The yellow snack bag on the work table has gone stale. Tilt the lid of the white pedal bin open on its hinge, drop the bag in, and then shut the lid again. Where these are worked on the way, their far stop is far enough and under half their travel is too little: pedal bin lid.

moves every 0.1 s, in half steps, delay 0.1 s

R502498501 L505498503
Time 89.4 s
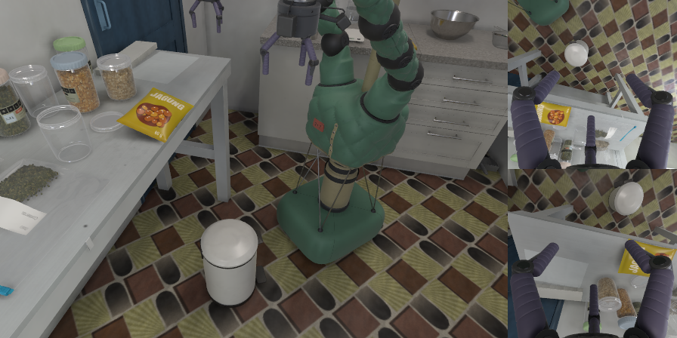C540 R468586539500600500551500414102e540536588 L525573416500600500551500414102e584556464

R502504501 L505504503e496512500
R502518501e494524494 L505518503e496526500
R503536502e496540495 L503538502e498540499
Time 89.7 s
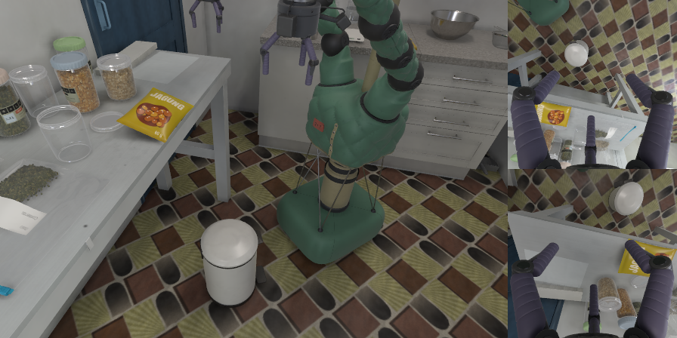C540 R467587539500600500551500414102e540537588 L525573416500600500551500414102e584557464

R503550502e495552497 L503552502e510540499
R502554501e497554498 L503558502e514538500
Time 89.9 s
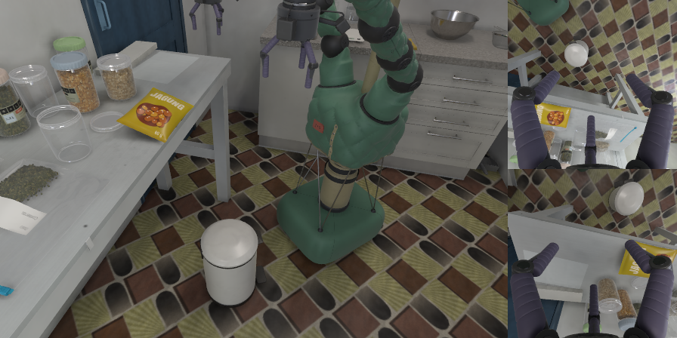C540 R468590539500600500551500414102e540541588 L525577416500600500551500414102e584560464

R502548501e495554497 L505552503e507546500
R502534501e496548495 L505536503e482566498
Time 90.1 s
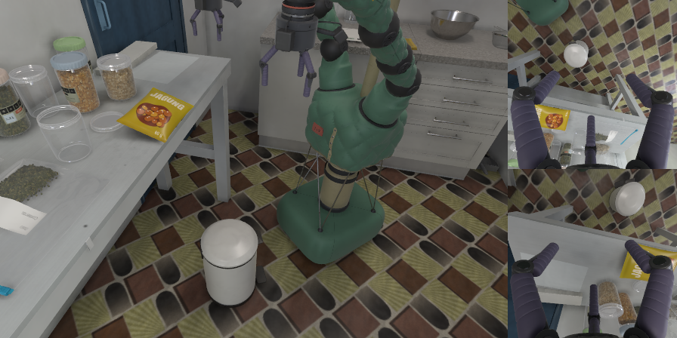C540 R467595539500600500551500414102e540545588 L525582416500600500551500414102e586562464

Le475554499
hold
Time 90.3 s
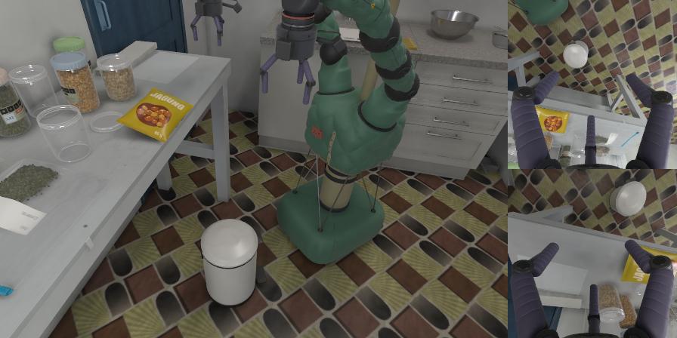C540 R468598539500600500551500414102e540548588 L525585416500600500552500414102e584568464

hold
hold
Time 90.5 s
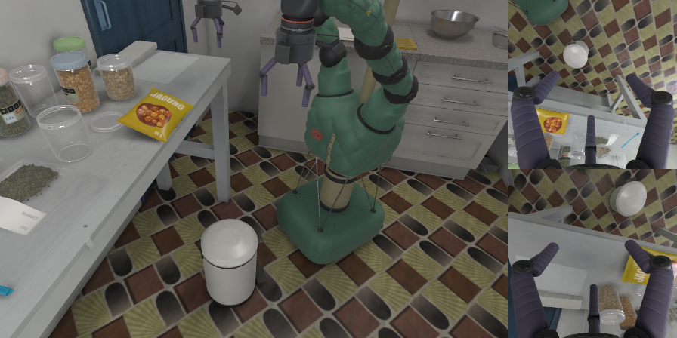C540 R467599539500600500551500414102e540548588 L525586416500600500551500414102e584568464

hold
hold
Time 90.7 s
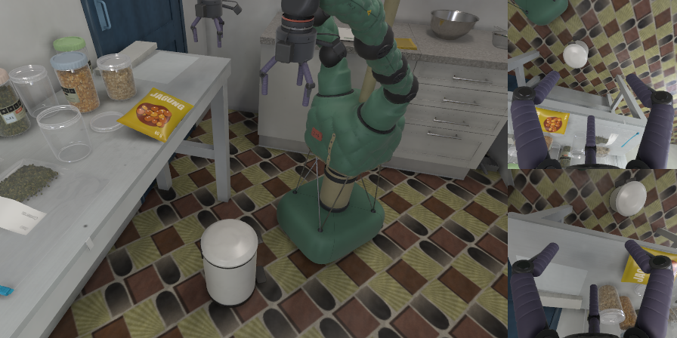C540 R468599539500600500551500414102e540548588 L525585416500600500551500414102e584568464

L501514506497504501500
L502528513494508501500
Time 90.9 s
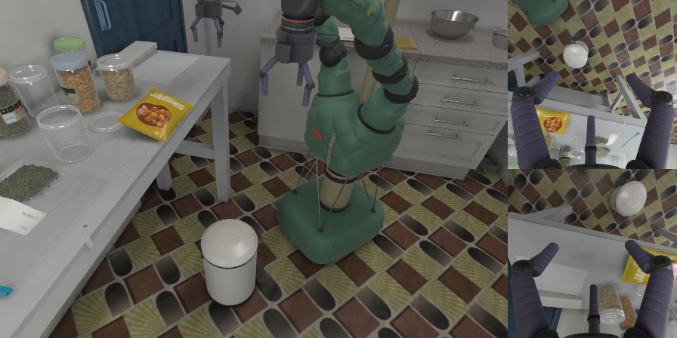C540 R467599539500600500551500414102e540548588 L525586416500600500551500414102e585567464

L501538517493512500500
L501552522492516502500
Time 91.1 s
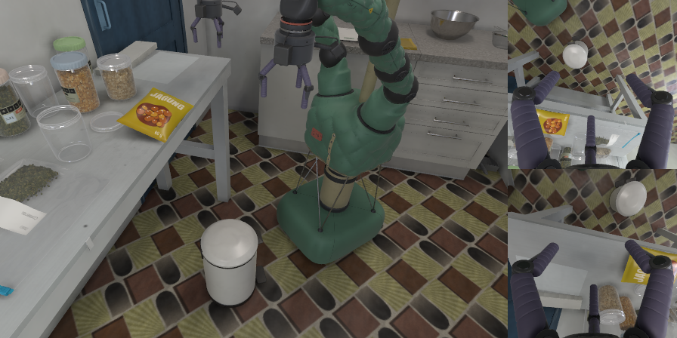C540 R467599539500600500551500414102e540548588 L524589417500600498549498413102e591561465

L495578527487526502500
L493606534485534502500
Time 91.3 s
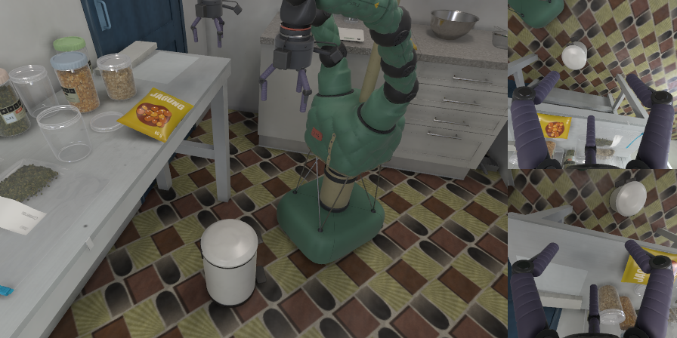C540 R468599539500600500551500414102e540548588 L524593418500600496545496411102e596557466

L492624542480540502500
L493632545479540503500
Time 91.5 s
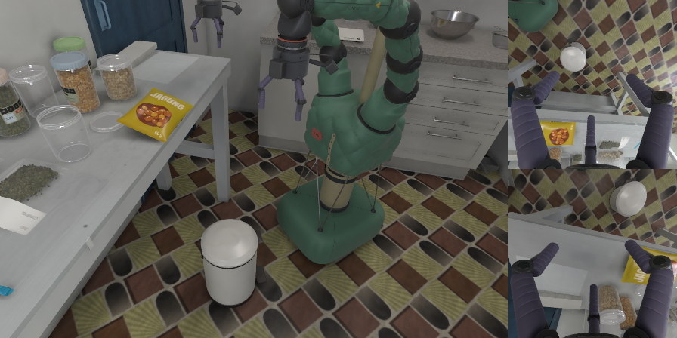C540 R467599539500600500551500414102e540549588 L523603421499600491536492407102e602553468

L491634544479542503500
L491634544479542503500
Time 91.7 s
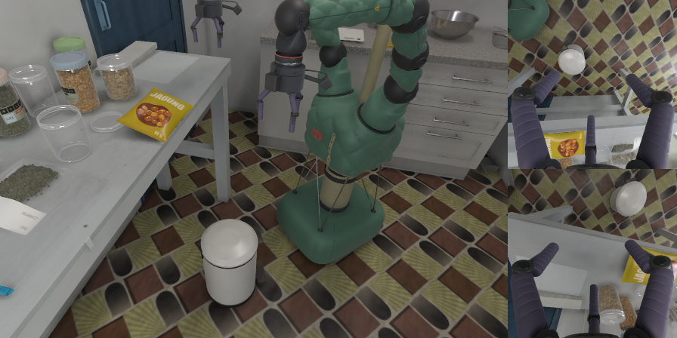C540 R467599539500600500551500414102e540549588 L522614425497599485525486404102e605551470

L491634544478542501500
L490634546478542501500
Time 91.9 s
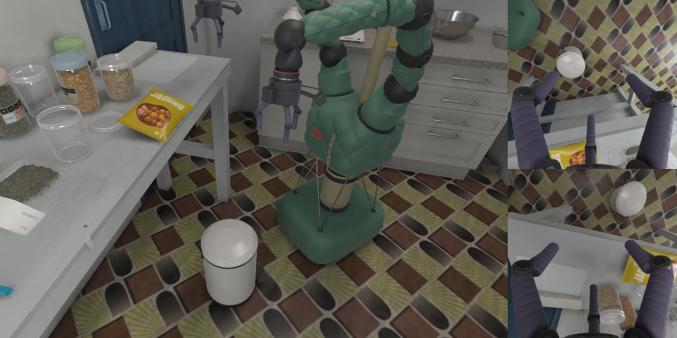C540 R467599539500600500551500414102e540549588 L521625428494598480513481403102e606551471

L491634544478540501500
L491634544478540501500
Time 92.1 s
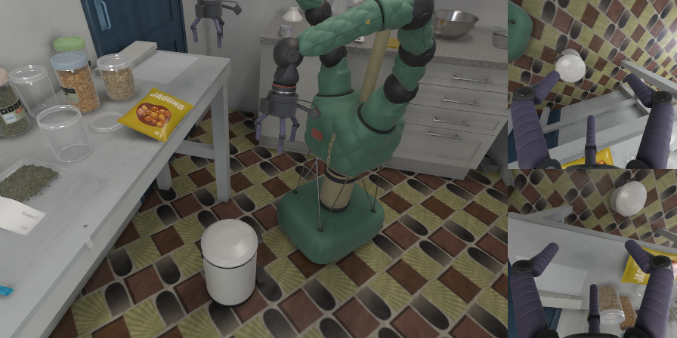C540 R467599539500600500551500414102e540549588 L520637432492596474501474403102e605552471

L492634542477540500500
R498502496499498502495 L492634542478540498500
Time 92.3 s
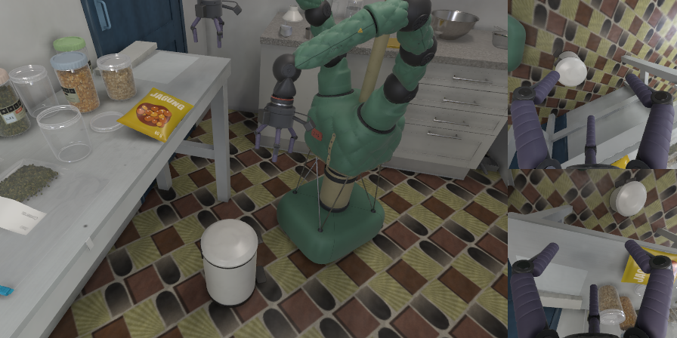C540 R467599539500600500551500414102e540549588 L520648435489595469490468406102e603554471

R478516486492492505500 L495634542476540497500
R455534474488484509486 L495634542475540494500
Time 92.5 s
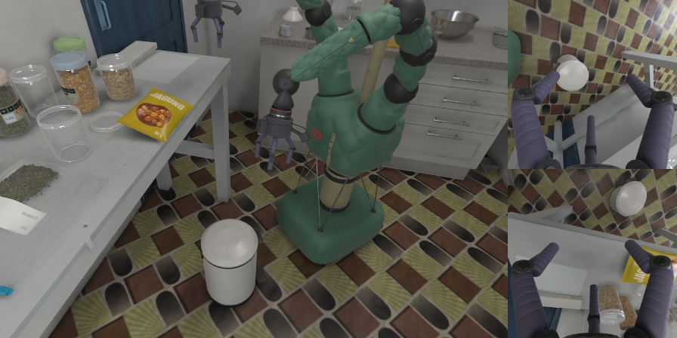C540 R467599539500600500552500415102e539549587 L519660438486592465479462410102e600557472

R427554459481474512500 L496636540474540493500
R410564451476468516494 L496636540474540493500
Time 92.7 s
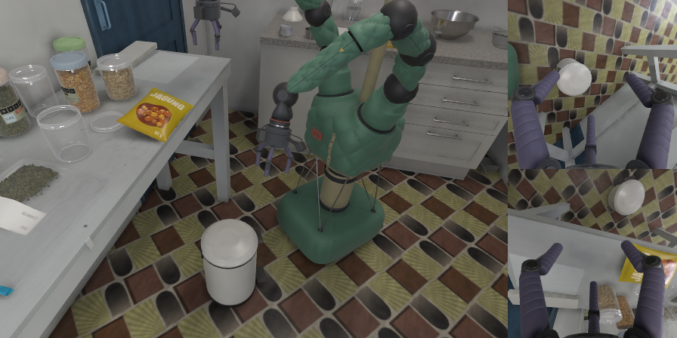C540 R463602536498600496556498417088e537551586 L518671442483590460468456416102e595562472

R408566447471468517500 L499636539474538493500
R416560450467470519497 L499634539472538492500
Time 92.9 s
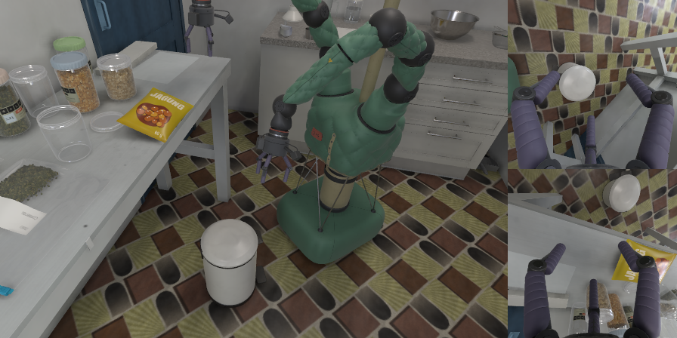C540 R455608532495599489564495423082e532555584 L518683445481587455457451424102e589568472

R429548456461474521500 L500634538470536491500
R441538463459478521500 L501634536469536490500
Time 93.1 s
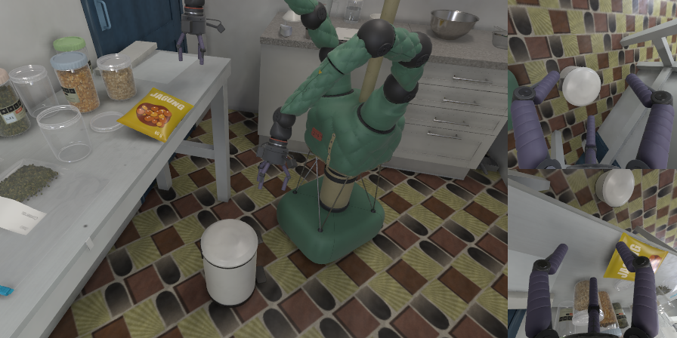C540 R448614528491597479571491430079e529557584 L518695449478584451448447433102e584576474

R452528468456482522500 L501634536469534490500
R460522473456484522497 L504634535468534487500
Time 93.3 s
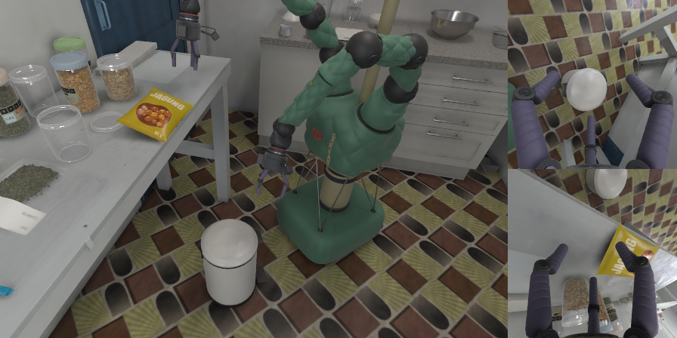C540 R443617524488593467576487436079e528559587 L518707452475581446440444443102e578586475

R468514475456486522500 L504634535466534486500
R475510480454488521500 L505634534466534486500
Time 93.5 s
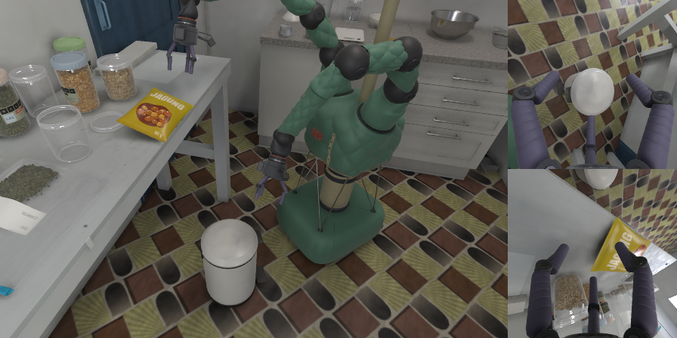C540 R439619522484588455579484441076e528559589 L518718455473577442432442455102e573597477

R479506480452490520500 L503634533463534487500
R482506484453492518500 L504634531463532487500
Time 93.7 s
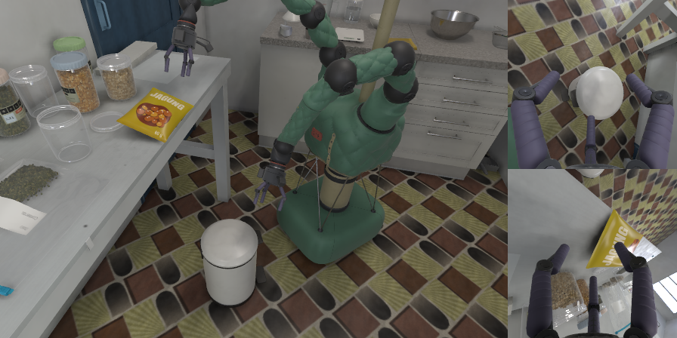C540 R437621520481580443582481447076e528559592 L518730458470572438426441467102e569609479

R482502484453492518500 L506636532465532485500
R483502485453492518500 L506636532465532485500
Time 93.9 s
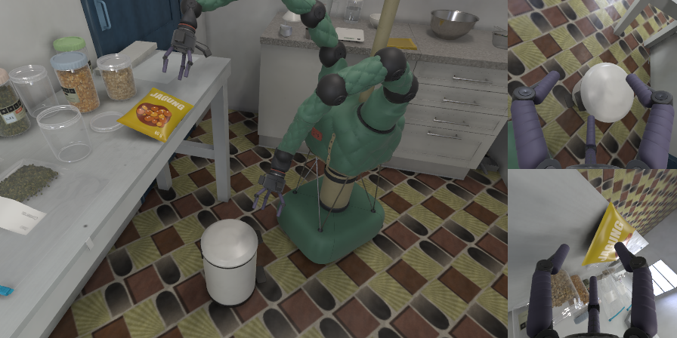C540 R436621519479571432585478451076e527561595 L518741461467567434421442481102e566623482

R484502483453492518500 L506634532465532485500
R485502486456492518500 L506628532466532486500
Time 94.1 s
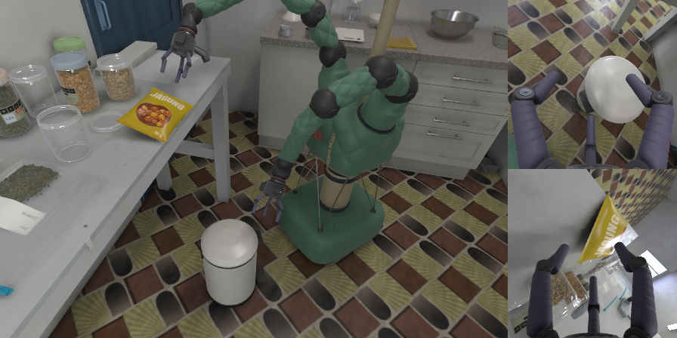C540 R434622517478560423587476456076e526562596 L519753464464562431417445494102e565637486

R487502487462494516500 L504612528470528488500
R490500489470494514500 L503588521476522492500
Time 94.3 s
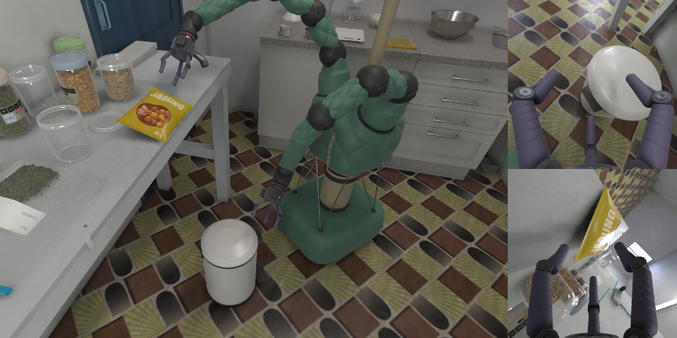C540 R432622516477549416589476461076e524565597 L519764467460557428414449506102e566650489

R497498493480496509500 L503550511484514495500
hold
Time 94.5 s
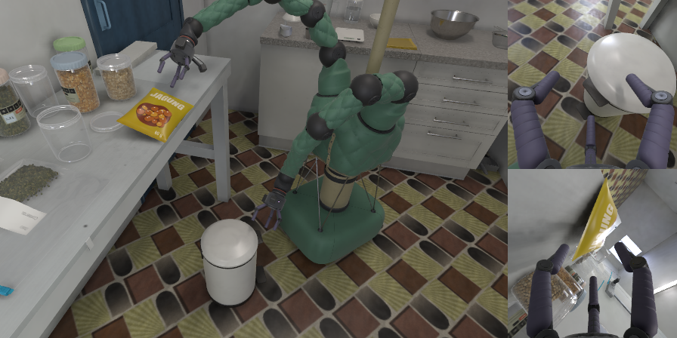C540 R431623515476541412590476465076e523567597 L519772469457554427414451515102e568658491

hold
L499496497
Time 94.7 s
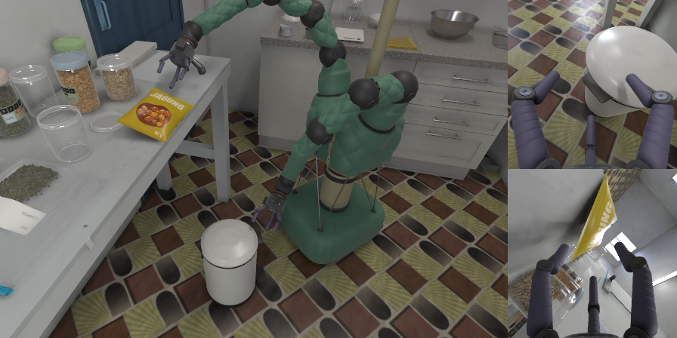C540 R431623515477538410591476466076e523568598 L520773469456552427414452518102e568659491

R503496499
hold
hold
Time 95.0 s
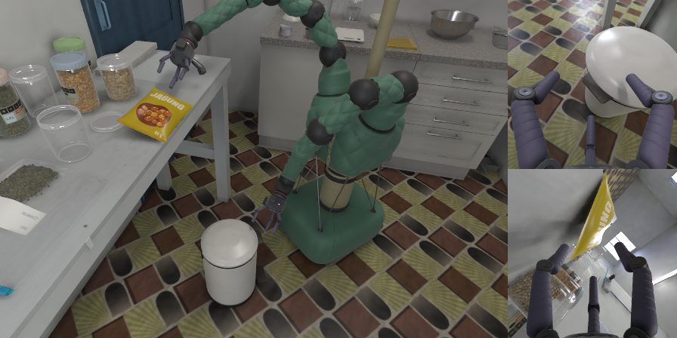C540 R431623515477538410591476466076e523568597 L519773469456552427414452518102e568659491

hold
R506492499 L501494498
hold
R506492499
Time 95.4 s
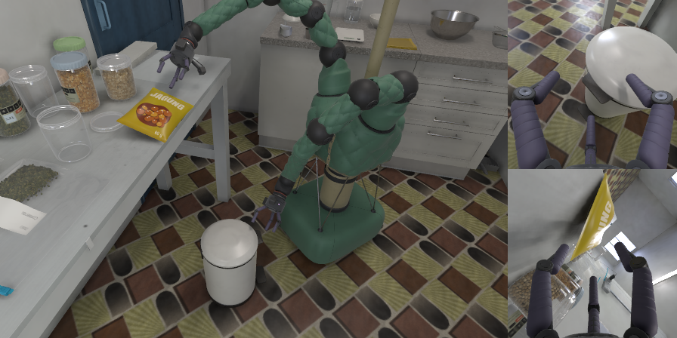C540 R431623515477538410591476466076e523567598 L519773469456552427414452518102e568659491

hold
hold
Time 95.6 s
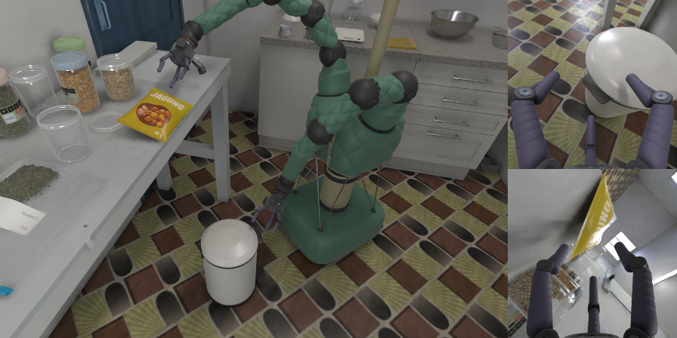C540 R432622515477538410591476466076e523567598 L519773469456552427414452518102e568659491

R500508481500502500500 L487506483
R495520462500504500500 L473516467
